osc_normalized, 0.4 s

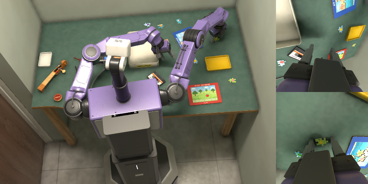R 537 -598 773, 0 0 -100, -43 90 0, 56. L 391 -271 868, -11 -39 -91, -26 -87 41, 56. Base. Camera -703 -78 2469, 49 1 -87, -14 -99 -8

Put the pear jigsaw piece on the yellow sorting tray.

[-0.003, 0.002, 0.001, 0.000, 0.000, 0.000, 0.22, 0.000, 0.000, 0.000, 0.000, 0.000, 0.000, -0.20, 0.000, 0.000, 0.000]
